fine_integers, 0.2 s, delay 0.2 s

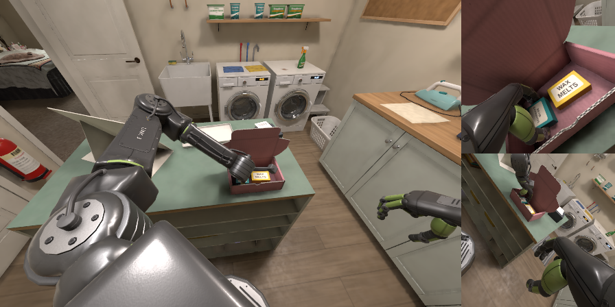R 466 -196 1017, -1 -1 -100, 38 93 -1, 49, tips 15 15 125, 24 79 125, 6 79 125, -10 40 66, -22 39 59. L 442 256 870, 0 0 -100, -80 -60 0, 50, tips 15 -13 124, 23 -77 125, 6 -77 125, -10 -43 56, -22 -42 51. Base. Head 37 44. Camera 89 49 1417, 57 43 -70, 60 -80 0
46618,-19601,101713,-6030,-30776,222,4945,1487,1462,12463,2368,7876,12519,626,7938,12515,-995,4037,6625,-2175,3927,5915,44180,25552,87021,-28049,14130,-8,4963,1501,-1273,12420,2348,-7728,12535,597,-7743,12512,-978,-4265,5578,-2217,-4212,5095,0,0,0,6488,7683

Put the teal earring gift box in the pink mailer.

46619,-19583,101711,-6030,-30776,239,4960,1521,1515,12470,2376,7824,12526,626,7905,12533,-997,4040,6640,-2140,3929,5870,44156,25690,86923,-28066,14124,-30,5106,1495,-1027,12416,2349,-7905,12526,599,-7929,12501,-992,-4207,5624,-2181,-4176,5095,-2,-3,0,6481,7684
